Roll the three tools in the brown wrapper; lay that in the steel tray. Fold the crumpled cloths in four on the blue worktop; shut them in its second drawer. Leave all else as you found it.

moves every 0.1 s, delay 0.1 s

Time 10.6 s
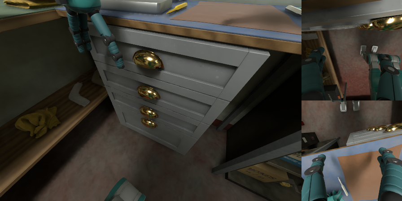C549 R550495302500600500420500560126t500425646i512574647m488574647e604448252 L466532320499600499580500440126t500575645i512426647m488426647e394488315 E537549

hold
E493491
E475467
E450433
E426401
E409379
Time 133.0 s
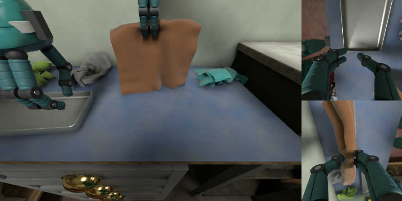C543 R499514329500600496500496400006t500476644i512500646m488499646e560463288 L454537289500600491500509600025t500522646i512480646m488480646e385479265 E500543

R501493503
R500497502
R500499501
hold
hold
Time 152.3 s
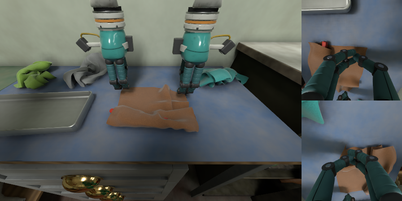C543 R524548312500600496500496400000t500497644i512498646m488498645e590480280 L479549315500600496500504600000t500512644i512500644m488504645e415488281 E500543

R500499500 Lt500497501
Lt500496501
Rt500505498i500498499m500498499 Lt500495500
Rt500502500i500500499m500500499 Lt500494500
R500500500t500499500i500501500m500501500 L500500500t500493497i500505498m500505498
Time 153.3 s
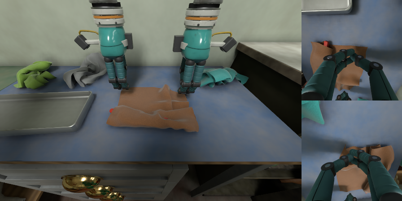C543 R524547312500600495500495400000t500496644i512503646m488503646e590480280 L479548315500600495500505600000t500505644i512498645m488499646e414487281 E500543

Rt500465501i500535501m500539500 Lt500538502i500462502m500466502
Rt500471499i500529499 Lt500533501i500469501m500466500
Rt500485498i500516498 Li500478499
hold
hold
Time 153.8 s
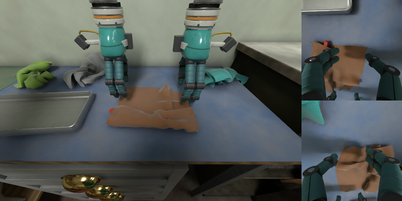C543 R524547312500600495500495400071t500455645i512543647m488543647e590480280 L479548315500600495500505600067t500544646i512460647m488459647e414487281 E500543

Rm500500499 Lm500498500
Rm500499500
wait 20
R500499500
hold
hold
hold
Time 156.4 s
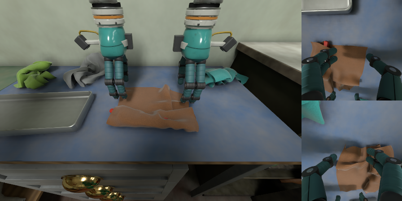C543 R524547312500600495500495400073t500455645i512544647m488544647e590480280 L479548315500600495500505600071t500545646i512456647m488456647e414487281 E500543

R500501501t500505500i500495499m500495500 L500501500
R499502501i500490499 L500502499t500494500i500505500m500505500
R498505500t500505500i500495500m500495500 L501504499499500500500t500497500i500503500m500503500
R497506500t500505500i500495500m500495500 L501506499t500493500i500505500m500505500
R498506500t500505500i500497500m500495500 L501506499499500500500t500485498i500511499m500511499
R498506501t500501500i500500501m500499500 L501506499499500500500t500501500i500501500m500501500
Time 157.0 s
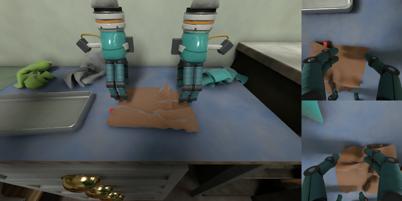C543 R523549312500600495500495400059t500461645i512537646m488537647e589481281 L480550314500600494500506600061t500539646i512461647m488461647e415488281 E500543

R499506501t500506500i500495500m500496500 L501506499499500500500t500505500i500497500
R499506500t500502500i500498500m500498500 L501507499
R499506500t500507499i500495499m500494499 L500506500m500497500
R500506500t500499500i500501500m500499500 L500506500
R500505500i500501500m500501500 L500505500m500499500
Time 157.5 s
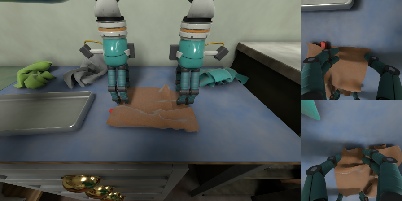C543 R523553312500600495500495400048t500467645i512532646m488532646e588483280 L480554314500600493500507600063t500540645i512460646m488460646e416490280 E500543

R500504500t500498501
L500502500
hold
Rt500499500
Rt500498500 Lt500501501
Rt500503500i500496500m500496500 Lt500496500i500504500m500504500
Rt500504500i500495500m500495500 Lt500495500i500505500m500505500
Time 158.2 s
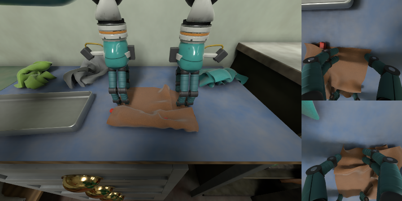C543 R523553313500600496500496400051t500466645i512534646m488534646e588483281 L480554314500600494500506600063t500540645i512460646m488460646e416490280 E500543

L500502499t500495500i500505500m500505500
Rt500504500i500495500m500495500 Lt500495500i500505500m500505500
Rt500504500i500495500m500495500 Lt500499500i500505500m500505500
Rt500504500i500495500m500495500 Lt500500501i500505500m500505500
Rt500505500i500495500m500495500 Lt500499500i500505500m500505500
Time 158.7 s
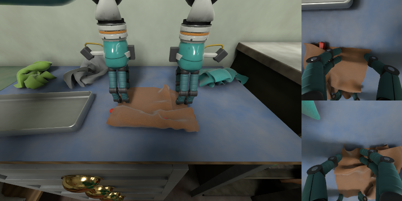C543 R523553313500600496499496400041t500468645i512526646m488526646e588483280 L480554314500600494500506600054t500540645i512468646m488468647e415490280 E500543

Ri500495500m500495500 L500502499t500499500i500505500m500505500
Rt500505500i500495500m500496500 Lt500499500i500505500m500505500
Rt500501500i500495500m500496500 Li500505500m500505500
Ri500495500m500496500 Li500505500m500505500
R500502498i500495500m500496500 Li500505500m500505500
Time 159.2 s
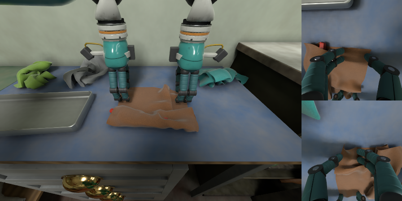C543 R523553313500600496500496400034t500468646i512518646m488519646e588483280 L480554314500600494500506600047t500540645i512476646m488476647e415490280 E500543

Ri500495500m500496500 Li500505500m500505500
Rt500501500i500495500m500496500 Li500505500m500505500
Ri500495500m500496500 Li500505500m500505500
Ri500495500m500495500 Li500505500m500505500
Ri500495500m500495500 Li500505500m500505500
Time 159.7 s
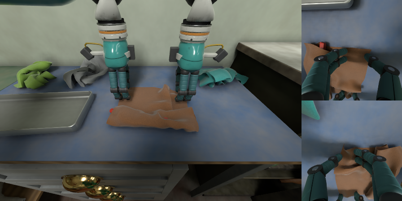C543 R523553313500600496500496400028t500468646i512511647m488513646e588483280 L480554314500600494500506600040t500540645i512483646m488483647e415490280 E500543

Ri500495500m500495500 Li500505500m500505500
Ri500495500m500495500 Li500505500m500505500
Ri500495500m500495500 Li500505500m500505500
Ri500495500m500495500 Li500505500m500505500
Rt500501500i500494500m500495500 Li500505500m500505500
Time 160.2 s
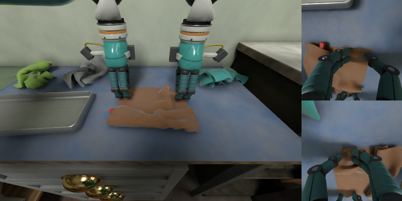C543 R523553313500600496500496400021t500468646i512505647m488506647e588483280 L480554314500600494500506600033t500540645i512490647m488490647e415490280 E500543

Rm500495500 Li500505500m500505500
Rt500502500i500499500m500499500 Li500505500m500505500
Rt500511498i500494497m500494497 Li500505500m500505500
Rt500519495i500488493m500489494 Li500505500m500506500
Rt500524492i500484491m500485492 Lt500495499i500503498m500503498
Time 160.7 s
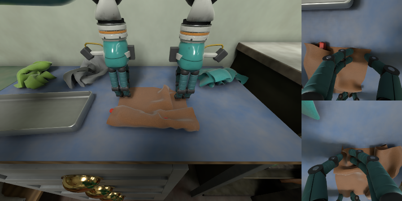C543 R523553313500600496500496400010t500473645i512499646m488500645e588483280 L480554314500600494500506600026t500540645i512496647m488496647e415490280 E500543

Rt500517494m500487494 Lt500485498i500508495m500509495
Rt500515495i500490495 Lt500495500i500502500m500501500
Lt500496501
Rm500488494 Lt500497501
Rt500515494
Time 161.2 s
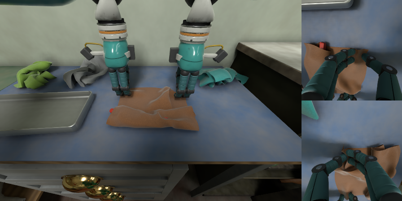C543 R523553312500600495500495400000t500480644i512495644m488496644e588483280 L480554314500600494500506600015t500532646i512500646m488500646e415490280 E500543

Rt500516494 Lt500495500
Lt500495500
Lt500495500
Lt500492498i500505498m500505498
Lt500483495i500511494m500511494
Lt500478492i500515491m500515491
Lt500482494i500511493m500512493
Li500508496m500508496
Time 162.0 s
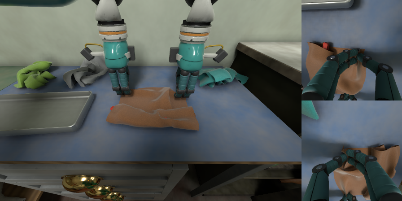C543 R523553312500600495500495400000t500480644i512495644m488496644e588483280 L480555314500600494500506600000t500519642i512508642m488507642e416490280 E500543

Li500507496
hold
R500501499 L500501499
hold
Lt500488495
R500502499
hold
L500502499
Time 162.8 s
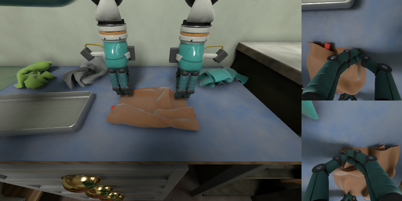C543 R523554312500600495500495400000t500480644i512495644m488496644e588483280 L480555314500600494500506600000t500518643i512508643m488507643e415490280 E500543

hold
hold
R500502499
hold
R500502498 L500502499
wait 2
L500502498
R500502498
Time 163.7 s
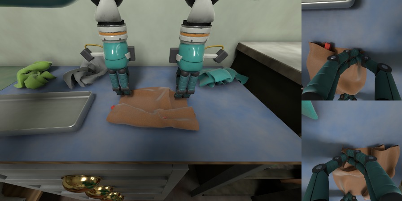C543 R523554312500600496500496400000t500480644i512495644m488496644e588483280 L480555313500600494500506600000t500518643i512508642m488507643e415491280 E500543

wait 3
R500503498
hold
hold
R500500499 L499500500
R500497501 L499497501
R501493504 L499493503
R501489506 L499488505
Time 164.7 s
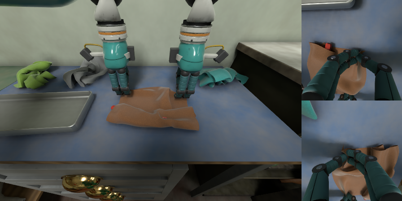C543 R523553312500600495500495400000t500480644i512495644m488496644e588483280 L480555313500600493500507600000t500518643i512508642m488507643e415490280 E500543

R501487506 L498486505
R502487505 L497487504
R503487504 L497488503
R502487504 L496487503
R502487503 L496487502
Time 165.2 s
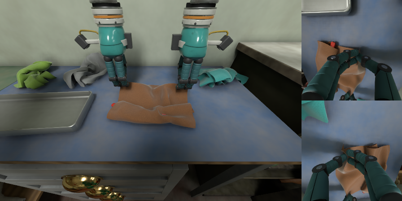C543 R524546314500600495500495400000t500480644i512495644m488496644e588479281 L479548316500600494500506600000t500518643i512508642m488507643e415487281 E500543

R502487502 L496487502
R502487502 L497487502
R502487503 L497487502
R502487503 L497487501
R502487502 L497486501
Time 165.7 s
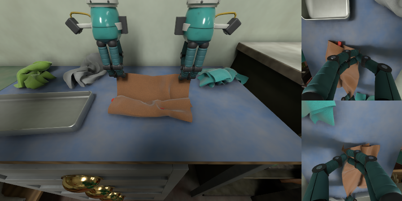C543 R525538316500600495500495400000t500480644i512495644m488496644e589475281 L477540317500600493500507600000t500518643i512508642m488507643e413482281 E500543

R502487501 L498486500
R501486500 L499487499
R500486500 L500487499
R500486501 L500486500
R501487501 L499486500
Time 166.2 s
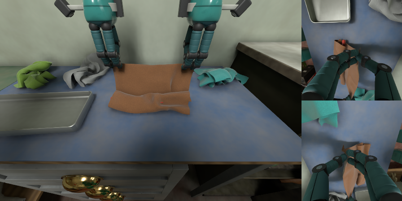C543 R526531316500600495500495400000t500480644i512495644m488496644e590471282 L476532317500600494501506600000t500518643i512508642m488507643e412478282 E500543

R501487501 L499486499
R501486501 L500486499
R500486501 L500487500
R500490500 L500490500499500500500
R500493500 L500493500
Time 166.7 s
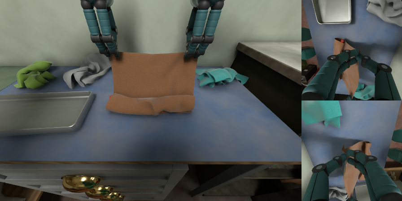C543 R526524317500600495500495400000t500480644i512495644m488496644e590468282 L476525317500600494500506600000t500518643i512508642m488507643e412476282 E500543

L500496500
hold
hold
hold
hold
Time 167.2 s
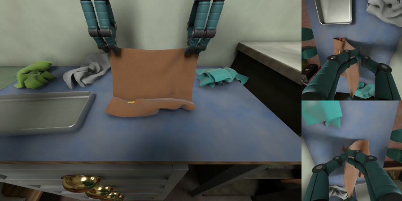C543 R526522317500600495500495400000t500480644i512495644m488496644e590467282 L476523316500600493500507600000t500518643i512508642m488507643e412475283 E500543

hold
hold
hold
hold
hold
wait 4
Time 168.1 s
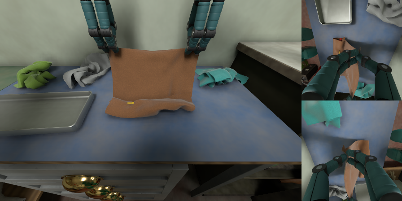C543 R526522317500600495500495400000t500480644i512495644m488496644e590467282 L476523316500600493500507600000t500518643i512508642m488507643e412475283 E500543

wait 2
R500497501e500495500 L500498500
R500495501 L500495501
R500491501 L500491501
R500489501 L500489501
R500487502 L500487502
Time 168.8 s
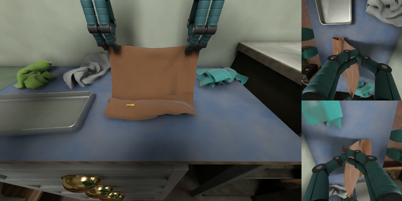C543 R526520317500600495500495400000t500480644i512495644m488496644e590465282 L476521317500600493500507600000t500518643i512508642m488507643e412474283 E500543

R500488502 L500487502
R501488502 L500488501e500488501
R500488502 L500488501e499485501
R500487501 L500487502e500485501
R500487501 L499487502e500486500
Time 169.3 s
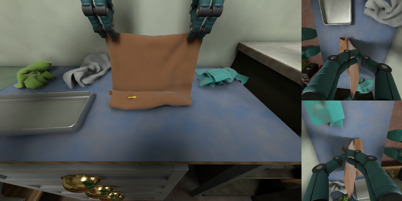C543 R526513318500600495500495400000t500480644i512495644m488496644e589462282 L476514318500600493500507600000t500518643i512508642m488507643e413467283 E500543

R500487502 L499487502
R500488502 L500488501
R500488502 L501488501
R500488502 L501487502e501487500
R500490501 L500490502e500485500
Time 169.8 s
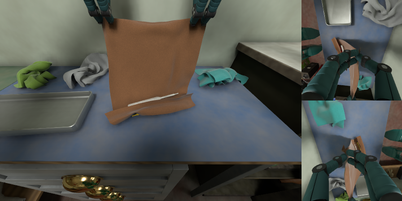C543 R526507319500600495500495400000t500480644i512495644m488495644e588459282 L475508318500600493500507600000t500518643i512508642m488507643e413463284 E500543

R500494501 L500493501e499488499
R500497501
hold
hold
hold
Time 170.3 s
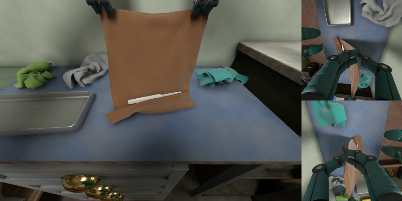C543 R526503320500600495500495400000t500480644i512495644m488496644e588457282 L476504319500600493500507600000t500518643i512508642m488507643e413458283 E500543

hold
hold
hold
hold
hold
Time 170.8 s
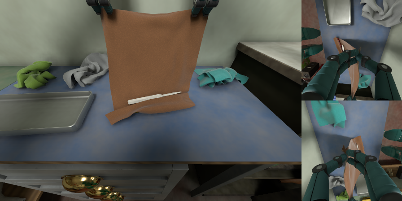C543 R526503319500600495500495400000t500480644i512495644m488496644e588457282 L476504319500600493500507600000t500518643i512508642m488507643e413458283 E500543

hold
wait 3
R500499499 L500498500
R500497497 L500497499
R500495496 L500495498
R500494495 L499494498
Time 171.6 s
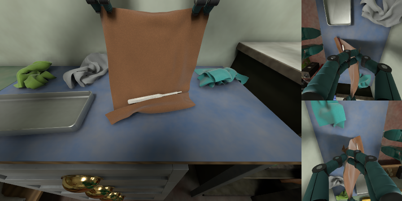C543 R526502318500600495500495400000t500480644i512495644m488496644e588457282 L476503318500600493500507600000t500518643i512508642m488507643e413457283 E500543

R500493495 L499494498
R500493494 L500494497
R500494494 L501494497
R500494495 L500494497
R500494495 L500494498
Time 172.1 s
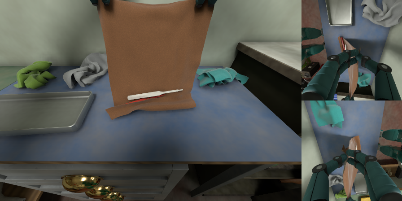C543 R526499316500600495500495400000t500480644i512495644m488495644e589455282 L475500317500600493500507600000t500518643i512508642m488507643e413456283 E500543

R500493494 L500493498e499490498
R500493494 L500493498e499487498
R500493494 L500493497e498488498
R500494494 L500495497e499493499
R500493495 L500494498
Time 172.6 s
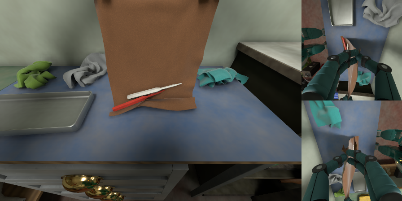C543 R526495312500600495500495400000t500480644i512495644m488495644e590453281 L475497316500600493500507600000t500518643i512508642m488507643e412451282 E500543

R500494496e502491497 L500495498
R500497497e502490497 L500497499
hold
L500500500
hold
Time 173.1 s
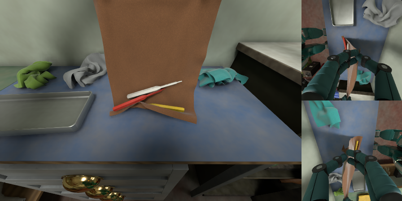C543 R526494311500600495500495400000t500480644i512495644m488495644e591450280 L475495315500600493500507600000t500518643i512508642m488507643e412450282 E500543

hold
hold
hold
hold
hold
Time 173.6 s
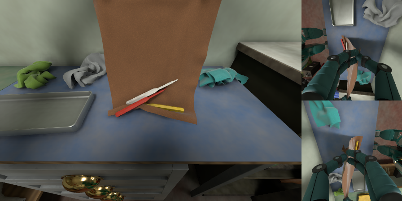C543 R526494311500600495500495400000t500480644i512495644m488495644e591450280 L475495315500600493500507600000t500518643i512508642m488507643e412450282 E500543

hold
hold
hold
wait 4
R500502503 L500502502501500500500
R500505506502500500500 L500505505502500500500
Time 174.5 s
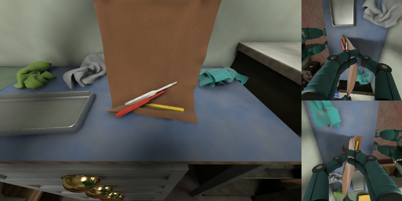C543 R526494311500600495500495400000t500480644i512495644m488495644e591450280 L475495315500600493500507600000t500518643i512508642m488507643e412450282 E500543

R500509510503500500500 L500509509504500500500
R500511513504500500500 L500511512505500500500
R500513514504500500500 L500513513505500500500
R500513515505500500500 L500513513505500500500
R501513515505500500500 L500513513505500500500
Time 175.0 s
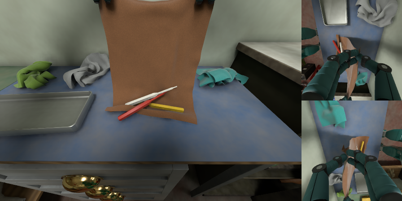C543 R526499318500600501500501400000t500480644i512495644m488495644e590453281 L475501321500600500500500600000t500518643i512508642m488507643e412452282 E500543

R501512515505500500500 L500513513506500500500
R500512515505500500500 L500513513506500500500
R500513514504500500500 L500512513505500500500
R500513514504500500500 L500512513505500500500
R500513515505500500500 L500513513505500500500
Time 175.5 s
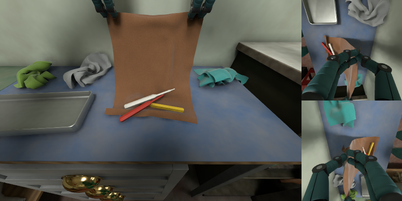C543 R526507327500600510500510400000t500480644i512495644m488495644e589457282 L476509329500599511500489599000t500518642i512508642m488507643e413457283 E500543

R500513514505500500500 L500514513505500500500
R500514513504500500500 L500514512504500500500
R500514514504500500500 L500514512504500500500
R500514514504500500500 L500514512504500500500
R500514513504500500500 L500514512504500500500
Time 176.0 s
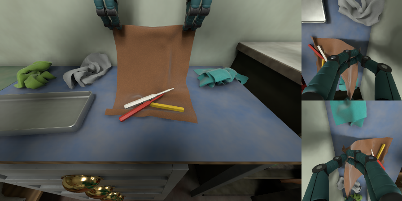C543 R526514334500598518500518402000t500480644i512495644m488495644e588461283 L476516336500598518500482598000t500518642i512508642m488507643e414461284 E500543

R500514513504500501500 L500514512504500500500
R500514513504500500500 L500514512504500500500
R500514513504500500500e497504501 L500514512504500500500
R500514513504500500500 L499514512504500500500
R500514513504500500500 L499514512504500500500
